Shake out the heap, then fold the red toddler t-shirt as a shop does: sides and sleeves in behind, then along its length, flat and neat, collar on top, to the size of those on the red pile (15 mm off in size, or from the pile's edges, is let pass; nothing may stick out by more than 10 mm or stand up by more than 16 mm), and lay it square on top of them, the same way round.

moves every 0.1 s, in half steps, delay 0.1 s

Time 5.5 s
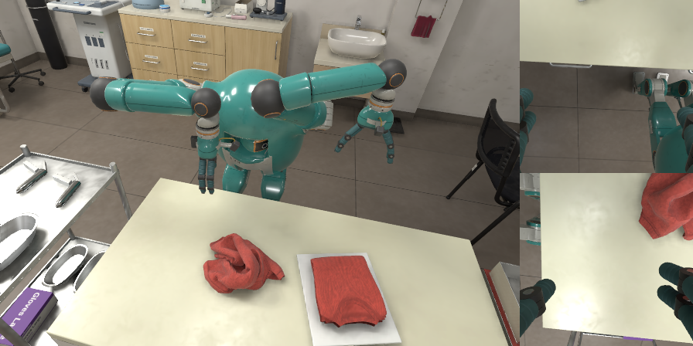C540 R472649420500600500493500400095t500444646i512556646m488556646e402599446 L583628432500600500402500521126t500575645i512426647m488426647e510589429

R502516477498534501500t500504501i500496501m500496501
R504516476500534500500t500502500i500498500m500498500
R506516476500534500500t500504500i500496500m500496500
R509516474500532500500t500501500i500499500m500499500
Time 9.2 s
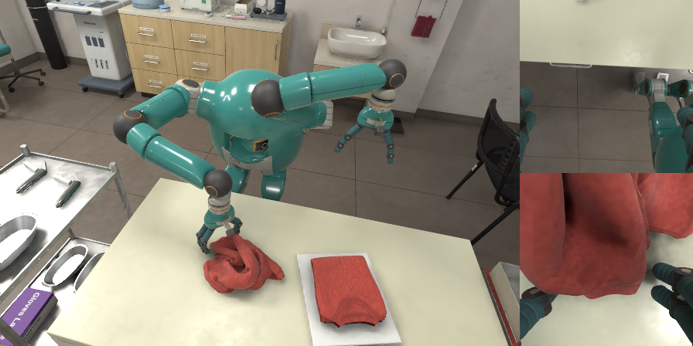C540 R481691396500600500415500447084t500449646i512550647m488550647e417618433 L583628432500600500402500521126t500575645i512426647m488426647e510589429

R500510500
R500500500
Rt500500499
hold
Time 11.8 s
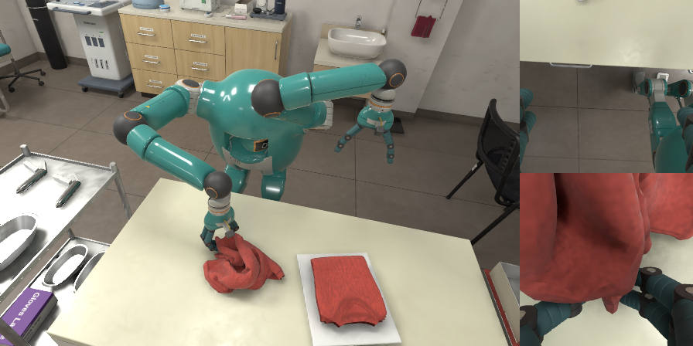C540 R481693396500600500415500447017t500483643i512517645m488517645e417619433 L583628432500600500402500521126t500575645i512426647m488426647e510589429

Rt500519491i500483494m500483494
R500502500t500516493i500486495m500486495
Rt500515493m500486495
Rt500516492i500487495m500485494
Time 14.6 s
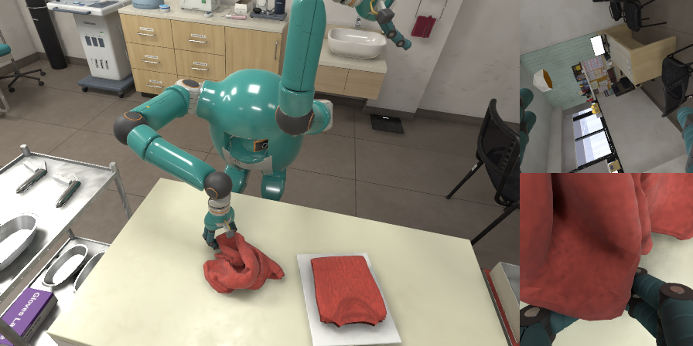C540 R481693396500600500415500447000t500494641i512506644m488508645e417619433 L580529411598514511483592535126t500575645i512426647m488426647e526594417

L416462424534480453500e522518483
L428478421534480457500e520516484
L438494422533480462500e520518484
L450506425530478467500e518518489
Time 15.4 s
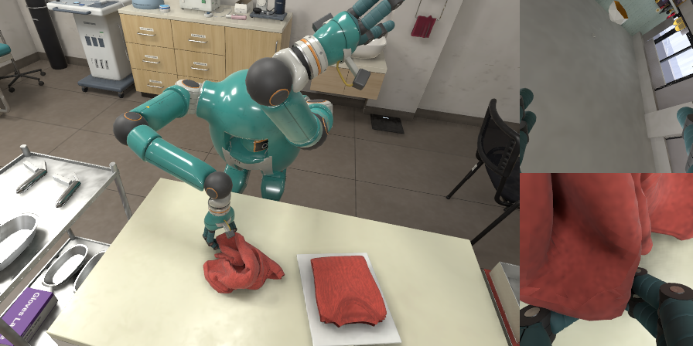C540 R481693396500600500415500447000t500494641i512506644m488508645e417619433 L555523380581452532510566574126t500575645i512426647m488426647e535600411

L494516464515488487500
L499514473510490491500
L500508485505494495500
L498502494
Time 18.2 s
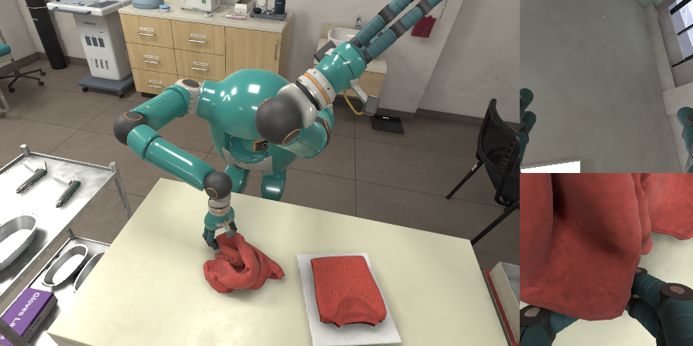C540 R481693396500600500415500447000t500494641i512506644m488508645e417619433 L554525373573440534509557582126t500575645i512426647m488426647e537602409

L516462491504506486500
L518454491505508482500
L518448489507508479500e541498497
L515442487510510476500e546496495
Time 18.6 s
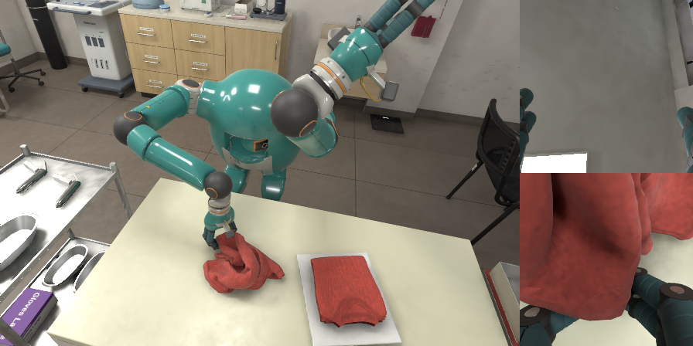C540 R481693396500600500415500447000t500494641i512506644m488508645e417619433 L557517371568432529518553583126t500575645i512426647m488426647e542602408

L511438488513510471500e554498493
L504438486514510467500
L498438484514510463500
L487440483518510460500
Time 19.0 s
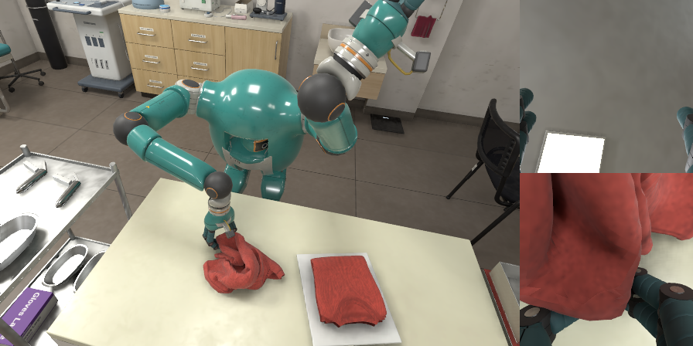C540 R481693396500600500415500447000t500494641i512506644m488508645e417619433 L560504368554418518533540585126t500575645i512426647m488426647e553601408

L478448481521510457500e571502507
L467460478524510452500e577500509
L457474475526510447500e576500510
L446492470530510444500e575502514
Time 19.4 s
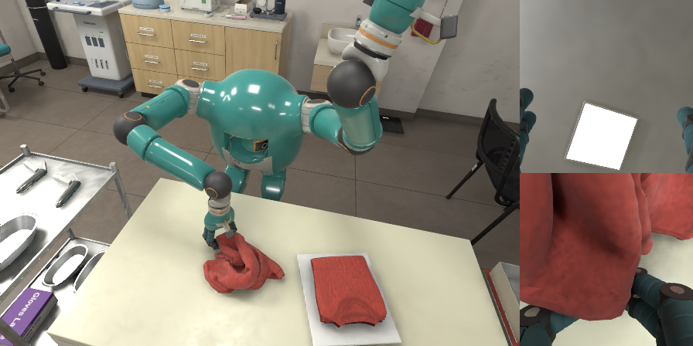C540 R481693396500600500415500447000t500494641i512506644m488508645e417619433 L554492363525403501549513586126t500575645i512426647m488426647e566601409

L438512466534508443500e577504522
L433536463537506442500e576504524
L433562461539506439500e575506529
L437590460543506438500e573502531
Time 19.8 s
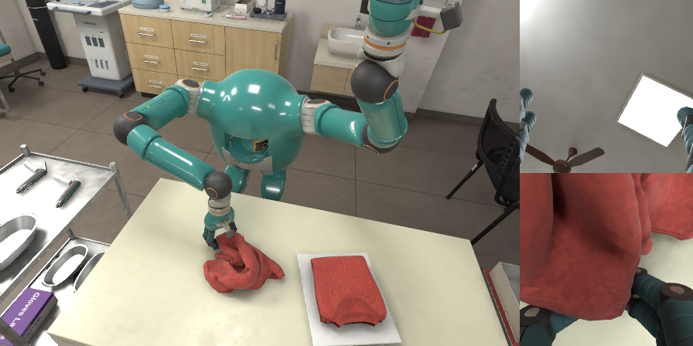C540 R481693396500600500415500447000t500494641i512506644m488508645e417619433 L540494355483405475551470581126t500575645i512426647m488426647e582601413

L443614460547506439500e573506537
L453636466547504439500e570506540
L463656473549504438500
L479670485550504442500
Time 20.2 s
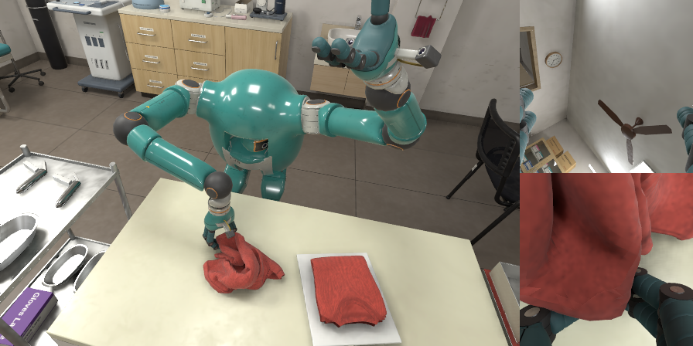C540 R481693396500600500415500447000t500494641i512506644m488508645e417619433 L527519345444435448530426560126t500575645i512426647m488426647e598603420

L493680498551504444500e556508544
L505684509552504448500e550504546
L517682522552506450500e547506547
L527676536551506454500e542508546
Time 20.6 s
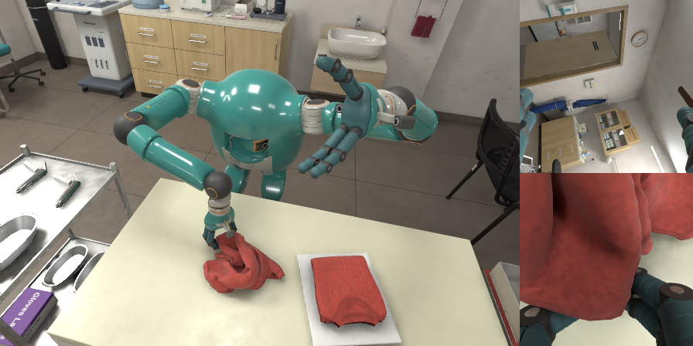C540 R481693396500600500415500447000t500494641i512506644m488508645e417619433 L525560344426486434495403526126t500575645i512426647m488426647e611605431

L534664546548506457500e538508545
L538652554545506462500e532510541
L542634559543506467500e527508538
L541618563539506470500e522504535
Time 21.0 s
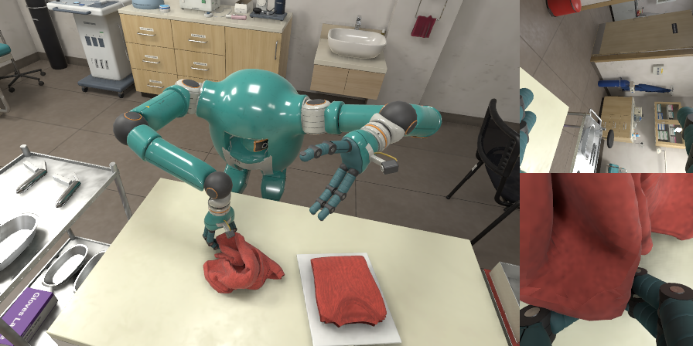C540 R481693396500600500415500447000t500494641i512506644m488508645e417619433 L532597354426533441466406491126t500575645i512426647m488426647e620607441

L539600564536506473500
L535584559531506479500
L529568552526506482500
L525552543521504486500
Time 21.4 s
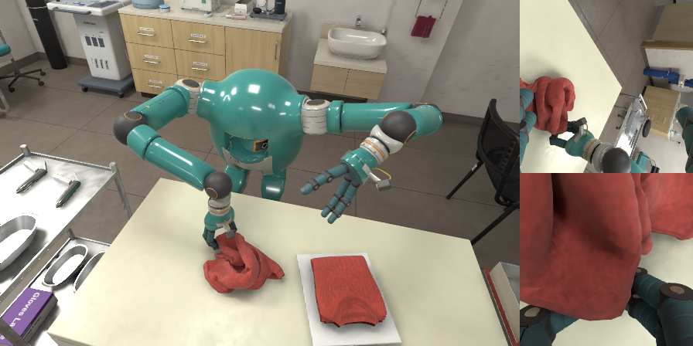C540 R481693396500600500415500447000t500494641i512506644m488508645e417619433 L541621369433560457448420469126t500575645i512426647m488426647e625608449

L518536532516504491500
L510522520511502495500
L505510509505502496500
hold
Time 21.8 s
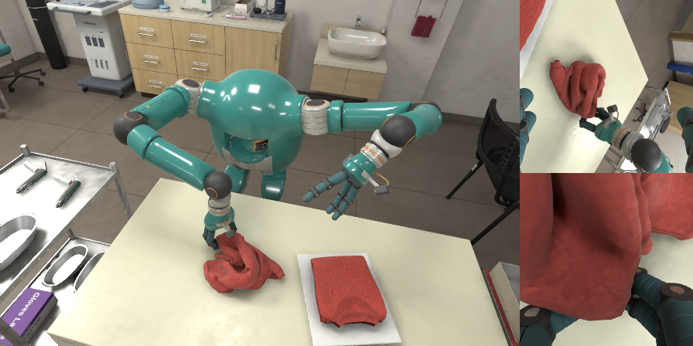C540 R481693396500600500415500447000t500494641i512506644m488508645e417619433 L545630376437570467442429461126t500575645i512426647m488426647e627608452

L499500498
hold
hold
R501470498
R501438498
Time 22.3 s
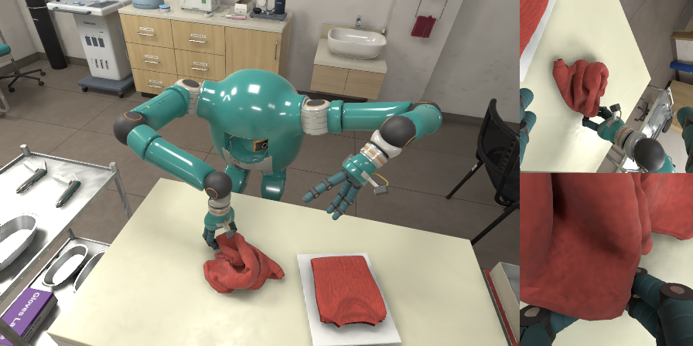C540 R481693396500600500415500447000t500494641i512506644m488508645e417619433 L545630377437571468441429461126t500575645i512426647m488426647e627608452

R501422496m500482491
R501422496
R501422496496500499500
R501424496493500496500
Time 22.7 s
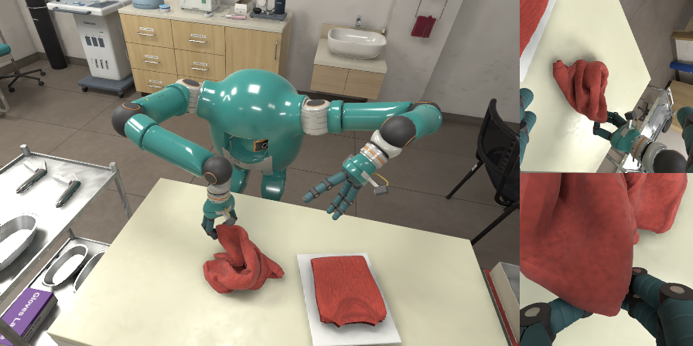C540 R481678395500600500415500447000t500494641i512506644m488508645e417612434 L545630377437571468441429461126t500575645i512426647m488426647e627608452

R499424496485500490500
R497424497479500485500e466460526
R495426497477500486500e461460532
R495424495477500486500
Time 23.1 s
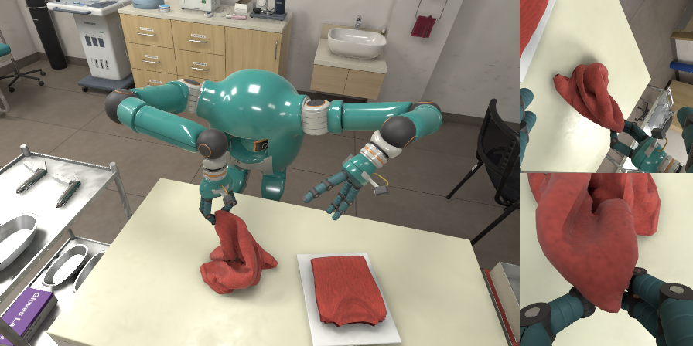C540 R481661394507599489415500447000t500494641i512506644m488508645e412603439 L545630377437570468441429461126t500575645i512426647m488426647e626608452

R496424493477500486500
R493426491477500484500
R493426491477500484500
R493426491477500486500
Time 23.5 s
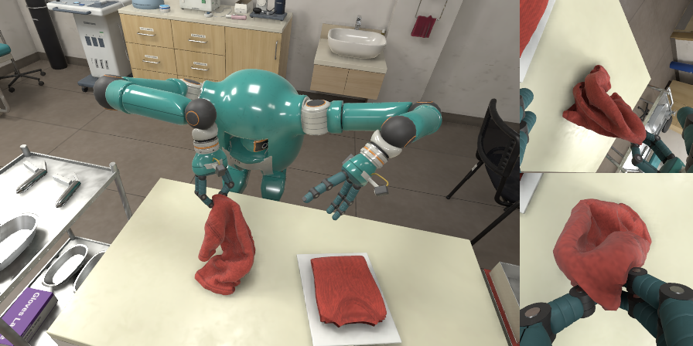C540 R480644392518594472415500447000t500494641i512506644m488508645e404597445 L545630377437570468441429461126t500575645i512426647m488426647e626608452

R494426493477500486500
R494426493475500484500e473480530
R494426493477500484500
R495426495477500486500
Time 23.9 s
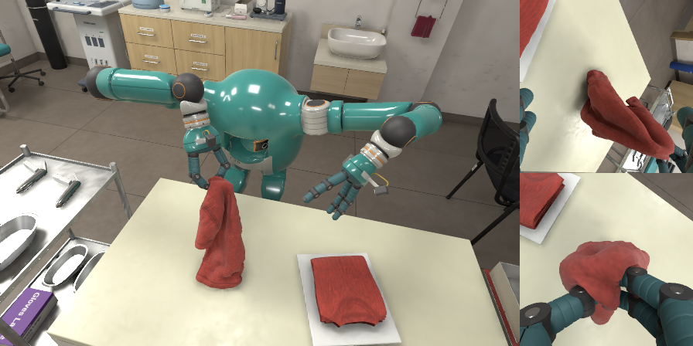C540 R479627390528585455415500447000t500494641i512506644m488508645e398593452 L545630377437570468441429461126t500575645i512426647m488426647e627608452

R495428497477500486500
R493426498477500486500
R492426500477500486500
R490428503477500486500
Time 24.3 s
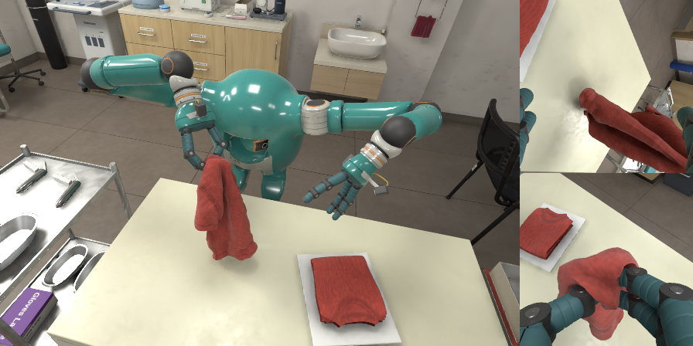C540 R478610389537572441415500447000t500494641i512506644m488508645e393591457 L545630377437570468441429461126t500575645i512426647m488426647e627608452

R488428503477500486500e479490529
R487428504479500485500e481490528
R485428504479500485500e480496526
R483428505477500486500
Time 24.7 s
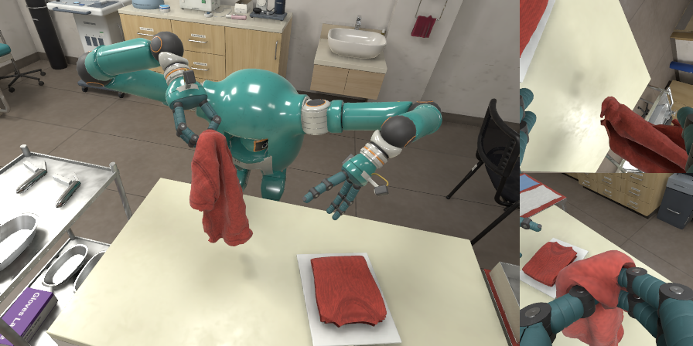C540 R475594390544557430415500447000t500494641i512506644m488508645e389590463 L545630377437570468441429461126t500575645i512426647m488426647e627608452

R481428507477500486500
R482428509477500486500
R480430510478500488500
R480430512478500488500
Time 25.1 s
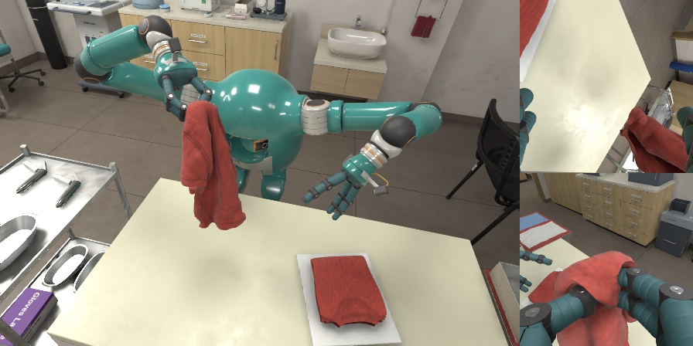C540 R472577391549539422415500447000t500494641i512506644m488508645e385590468 L545630377437570468441429461126t500575645i512426647m488426647e627608452

R479428512477500486500e484498525
R479428512479500485500
R477428513479500485500
R479434512479500485500
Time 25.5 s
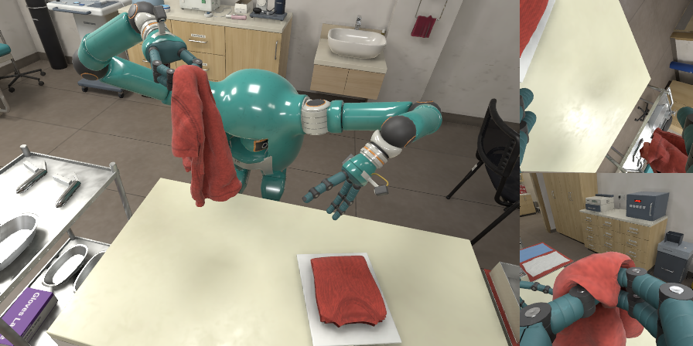C540 R467561394552521417415500447000t500494641i512506644m488508645e382590473 L545630377437570468441429461126t500575645i512426647m488426647e627608452

R488462508487500491500
R497488503495500497500
hold
hold
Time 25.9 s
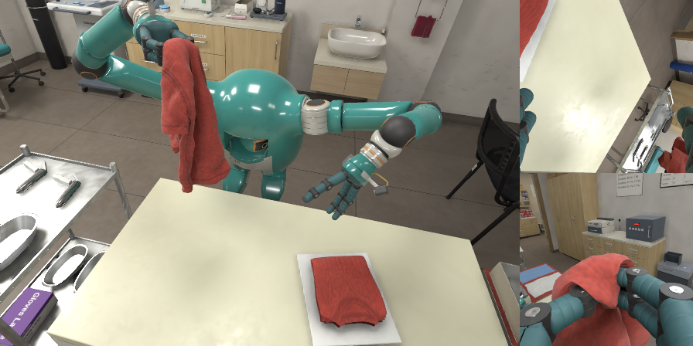C540 R464552395553509416415500447000t500494641i512506644m488508645e380590475 L545630377437571468441429461126t500575645i512426647m488426647e627608452

hold
hold
hold
hold
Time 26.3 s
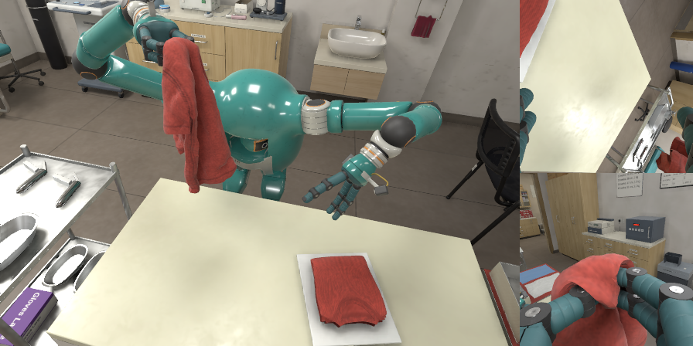C540 R464552395553509416415500447000t500494641i512506644m488508645e380590475 L545630377437571468441429461126t500575645i512426647m488426647e627608452

hold
hold
hold
hold
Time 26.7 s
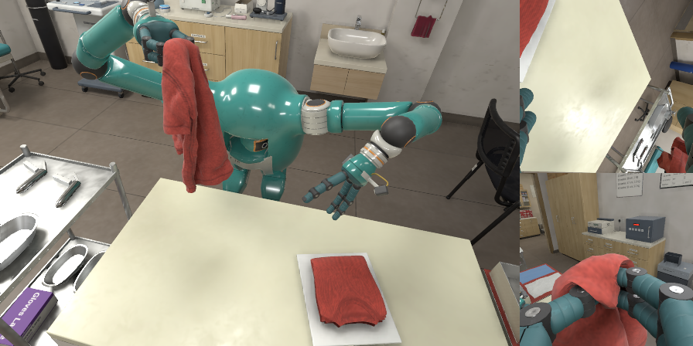C540 R464552395553509416415500447000t500494641i512506644m488508645e380590475 L545630377437571468441429461126t500575645i512426647m488426647e627608452

hold
hold
hold
hold
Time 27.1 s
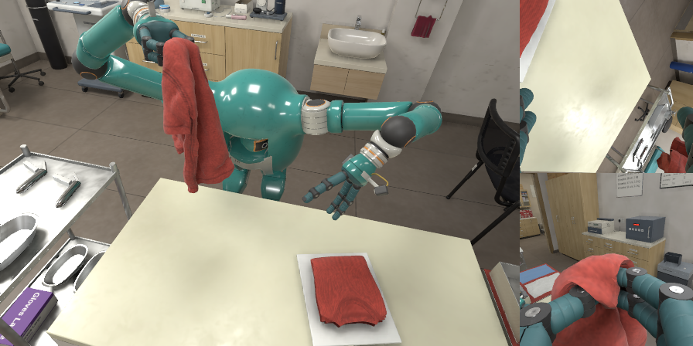C540 R464552395553509416415500447000t500494641i512506644m488508645e380590475 L545630377437571468441429461126t500575645i512426647m488426647e627608452

hold
hold
hold
hold
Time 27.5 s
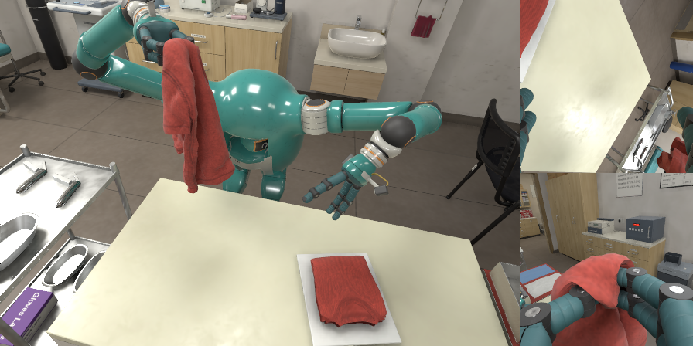C540 R464552395553509416415500447000t500494641i512506644m488508645e380590475 L545630377437571468441429461126t500575645i512426647m488426647e627608452

hold
hold
hold
hold
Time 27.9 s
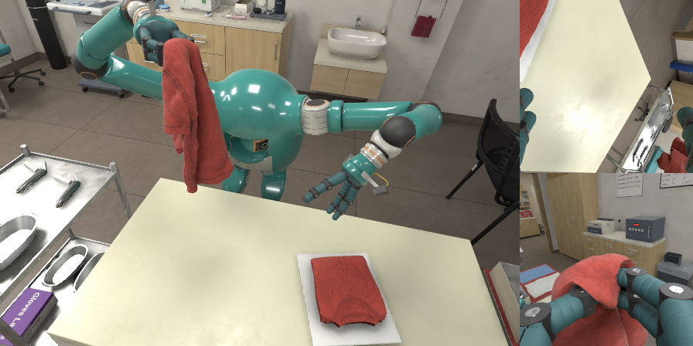C540 R464552395553509416415500447000t500494641i512506644m488508645e380590475 L545630377437571468441429461126t500575645i512426647m488426647e627608452

hold
hold
hold
hold
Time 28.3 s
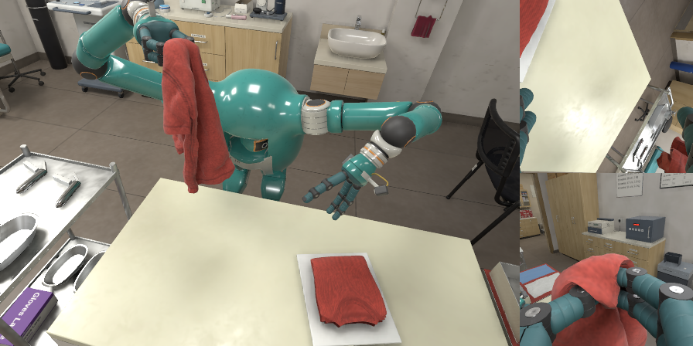C540 R464552395553509416415500447000t500494641i512506644m488508645e380590475 L545630377437571468441429461126t500575645i512426647m488426647e627608452

hold
R500500500503500495500
R500500500520504467500
R500500500539508439500
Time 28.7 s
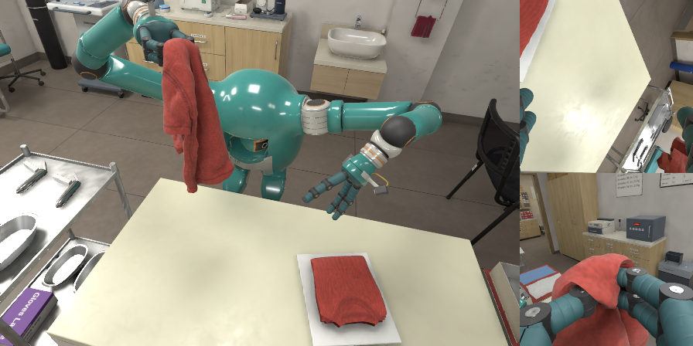C540 R464552395553509416415506447000t500494641i512506644m488508645e380590475 L545630377437571468441429461126t500575645i512426647m488426647e627608452

R500500500548508426500e501498502
R500500500548508422500
R498498501548508422500
R500500500548508422500
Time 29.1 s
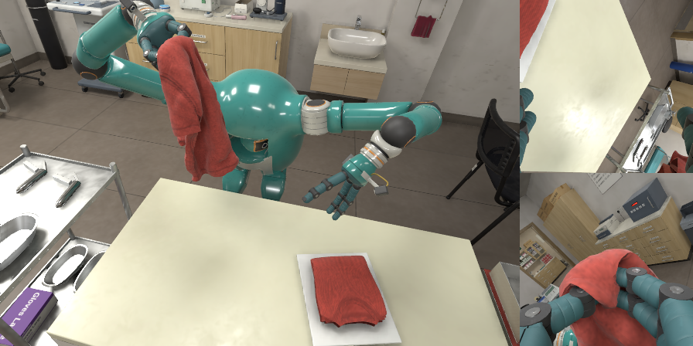C540 R464552395553509416433566465000t500495641i512506644m488508645e380590475 L545630377437571468441429461126t500575645i512426647m488426647e626608452

R500500500548510422500i500484492
R500500500548510422500e501498502
R500500500548508422500
R500498500548508422500
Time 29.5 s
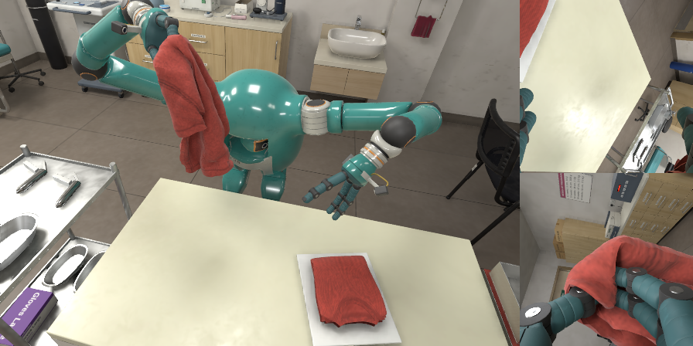C540 R464552395553509416483598500000t500495641i512506644m488508645e380591474 L545630377437571468441429461126t500575645i512426647m488426647e626608452

R500500500548508422500
R500500500549508424500
R500500500549508424500m500482491e501498502
R500500500548508422500
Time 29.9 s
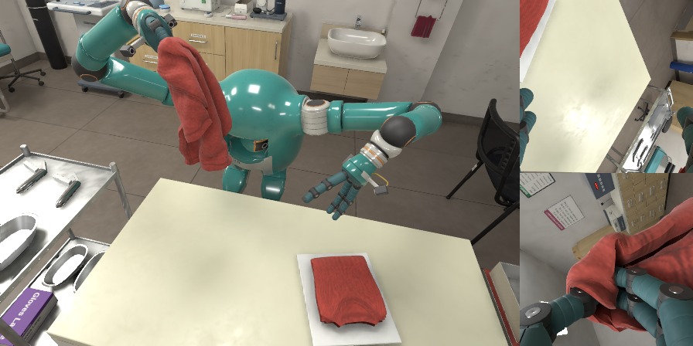C540 R464552395553509416540585534000t500495641i512506644m488507645e380591474 L545630377437571468441429461126t500575645i512426647m488426647e626608452

R500500500548510422500
R500500500548510422500
R500500500548508422500
R500500500546506427500e499498502
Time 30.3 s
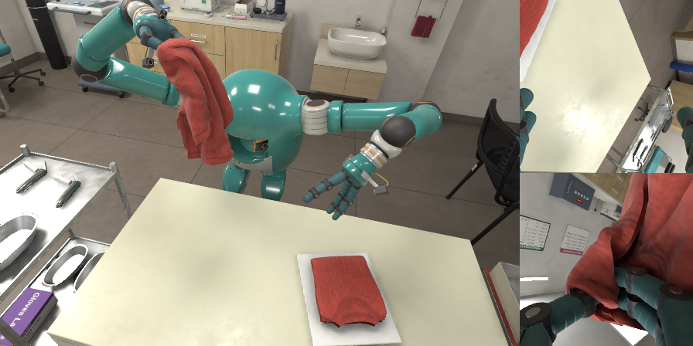C540 R464552395553509416579532553000t500495641i512506644m488507645e380591474 L545630377437570468441429461126t500575645i512426647m488426647e626608452

R500500500529504454500
hold
Rm500482491
hold
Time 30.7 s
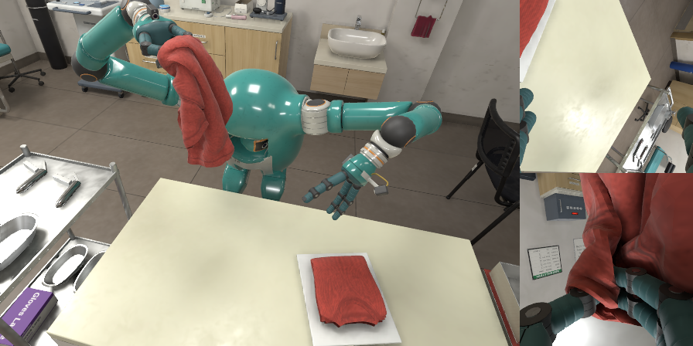C540 R464552395553509416584500554000t500495641i512506644m488507645e380591474 L545630377437571468441429461126t500575645i512426647m488426647e627608452

hold
hold
hold
hold
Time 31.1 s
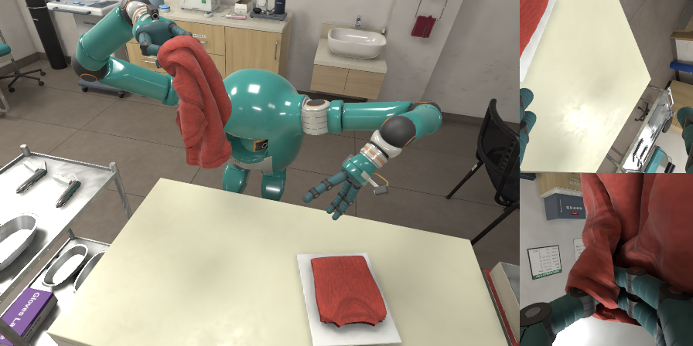C540 R464552395553509416584500554000t500495641i512506644m488507645e380591474 L545630377437571468441429461126t500575645i512426647m488426647e627608452

hold
hold
hold
hold
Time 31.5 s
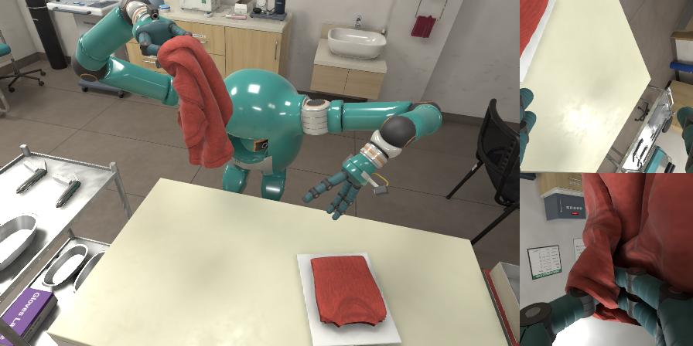C540 R464552395553509416584500554000t500495641i512506644m488507645e380591474 L545630377437571468441429461126t500575645i512426647m488426647e627608452

hold
hold
hold
hold
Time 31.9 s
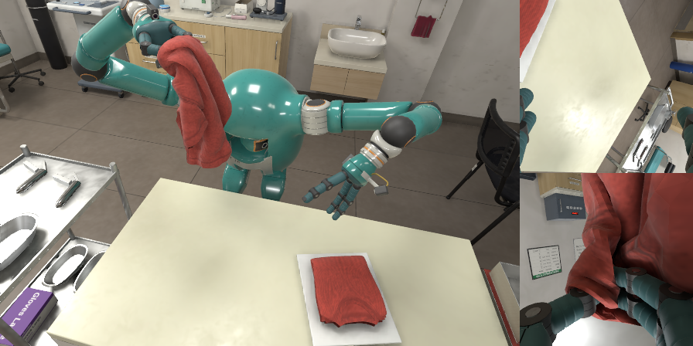C540 R464552395553509416584500554000t500495641i512506644m488507645e380591474 L545630377437571468441429461126t500575645i512426647m488426647e627608452

hold
hold
hold
hold
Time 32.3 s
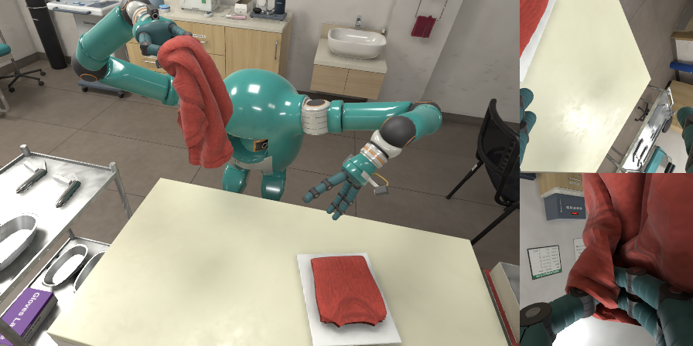C540 R464552395553509416584500554000t500495641i512506644m488507645e380591474 L545630377437571468441429461126t500575645i512426647m488426647e627608452

hold
hold
hold
hold
hold
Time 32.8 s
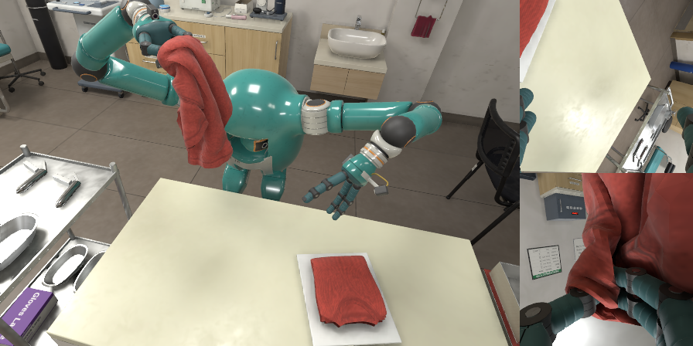C540 R464552395553509416584500554000t500495641i512506644m488507645e380591474 L545630377437571468441429461126t500575645i512426647m488426647e627608452

hold
L491490498488508501500t500498501i500501501m500501501
L481482499476514505500t500492503i500506502m500506502
L477478498473518506500t500496501i500503501m500503501
L477478498473518506500t500491503i500508502m500508502
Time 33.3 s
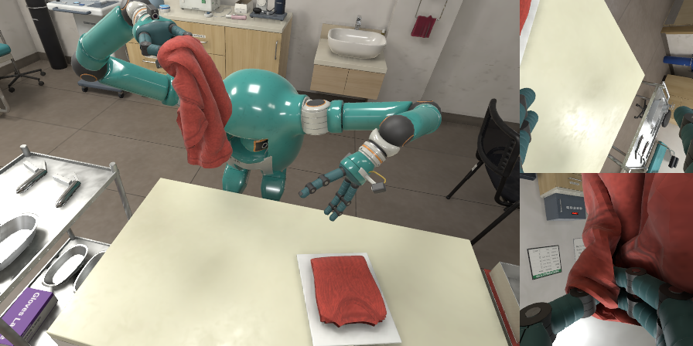C540 R464552395553509416584500554000t500495641i512506644m488507645e380591474 L542628376433565465440424473125t500571647i512429648m488429648e627608452

L477478498473518506500t500501498i500500499m500500499
L479478498473518506500t500500498i500501499m500501499
L478478496473520506500i500500498m500500498
L476478496473520506500t500498499i500502499m500502499
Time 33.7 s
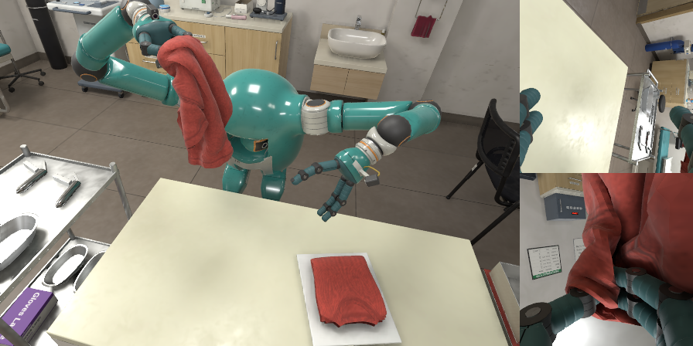C540 R464552395553509416584500554000t500495641i512506644m488507645e380591474 L537622376426555462441419498120t500569646i512432648m488432648e627608453

L476478496473518506500t500496499i500503499m500503499
L477478498473518506500t500496500i500504500m500504500
L477478498473518506500t500497500i500504500m500504500
L478478496473518506500t500497500i500505500m500505500
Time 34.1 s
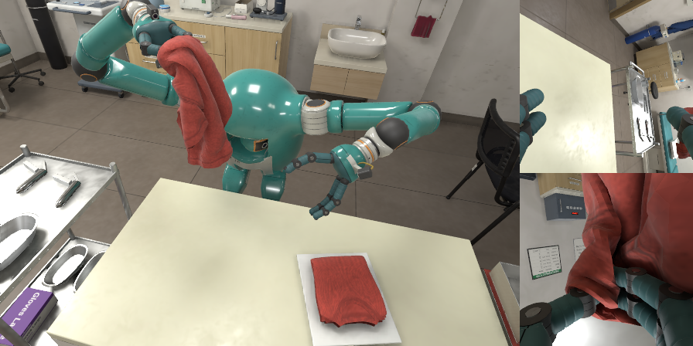C540 R464552395553509416584500554000t500495641i512506644m488507645e380591474 L532617375418544462446419524112t500565646i512436647m488436647e627608452

L478478496473520508500
L476478496473520508500t500497500i500504500m500504500
L476478496473518506500i500505500m500505500
L476476496473518506500t500494500
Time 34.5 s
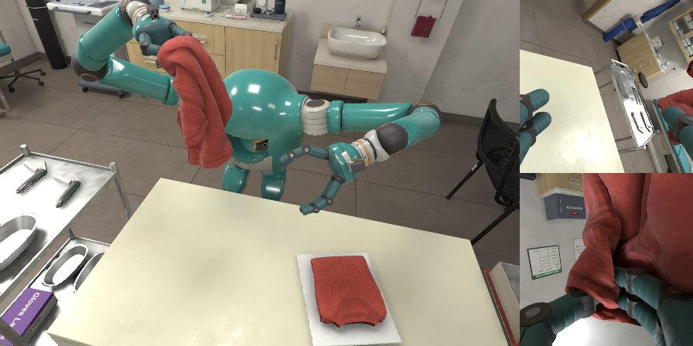C540 R464552395553509416584500554000t500495641i512506644m488507645e380591474 L527612374411532467455425547103t500561646i512441647m488441647e625608449

L479476498473518506500t500497500i500505500m500505500
L478478496473518506500t500494500i500505500m500505500
L476478496471518506500t500498500i500505500m500505500
L476478496471518506500t500494500i500505500m500505500
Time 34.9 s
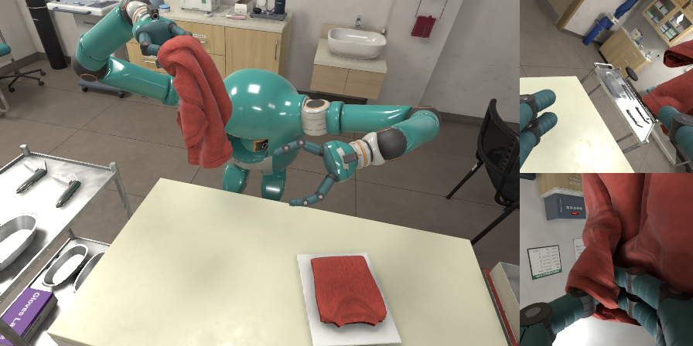C540 R464552395553509416584500554000t500495641i512506644m488507645e380591474 L521607373406523473465435568092t500556646i512447647m488447647e623609445

L478478496473518506500t500498500i500505500m500505500
L478476496473520506500t500494500i500505500m500505500e482500472
L476476496473520506500t500497500i500504500m500504500e479498471
L476476496473518506500t500493500i500505500m500505500
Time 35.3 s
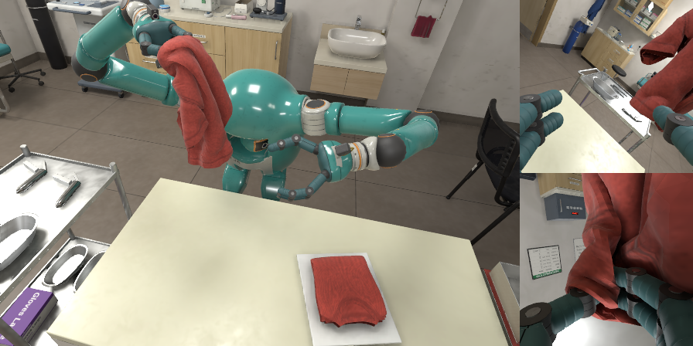C540 R464552395553509416584500554000t500495641i512506644m488507645e380591474 L516601372402514483479451584081t500551646i512453647m488453647e620610439

L478478496473518506500t500497500
L477478494473518506500t500497500i500505500m500505500
L477478494473518506500t500498500
L476476494473518508500t500497500i500505500m500505500
